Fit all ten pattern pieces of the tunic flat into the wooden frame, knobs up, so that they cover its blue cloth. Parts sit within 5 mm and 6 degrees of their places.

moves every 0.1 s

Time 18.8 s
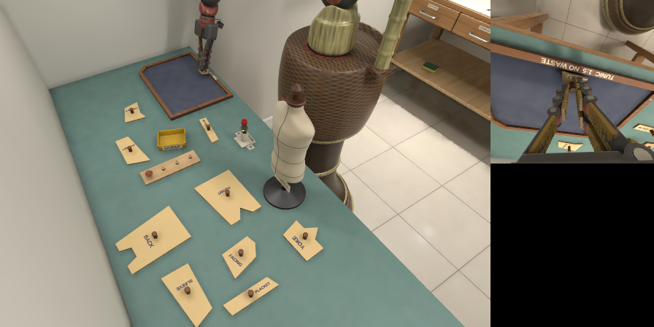C549 R449699570481595476577499436012e508543560

hold
R501499500498498500500
R500499500497498499500
R501499500497498499500
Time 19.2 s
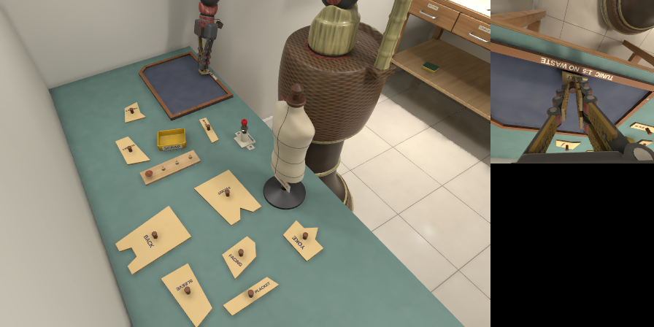C549 R449700571483594472579496438012e507544561

R501498500498498499500
hold
hold
hold
hold
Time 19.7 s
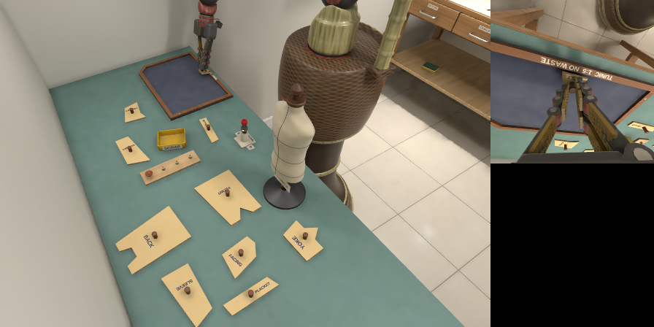C549 R449700571484594471580495440012e507544562

hold
R501501499500500501500
R502503499500499502500
R502505499
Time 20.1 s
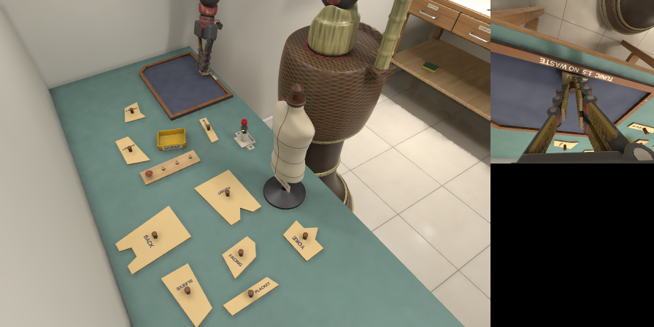C549 R449701570483594471580496440012e507545562

R501503500
R501502500
R502501499
R503500499
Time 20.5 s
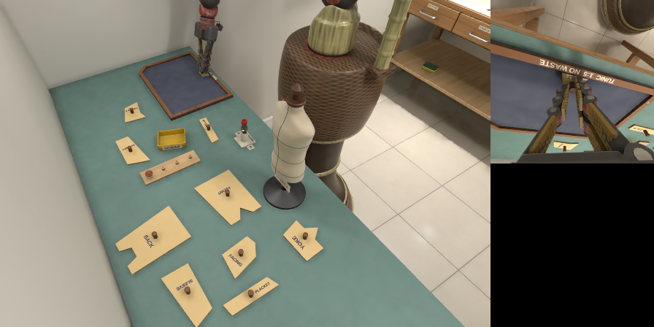C549 R449702570483594470580496440012e506546563

R504499499
R504498500
hold
R501498500
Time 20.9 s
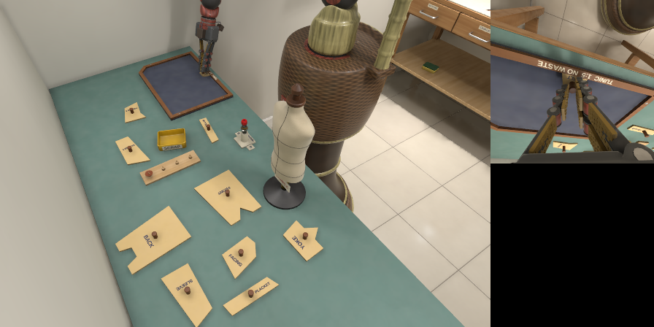C549 R450702570482594470580496440012e507546563

hold
hold
R501499500500500500512
hold
hold
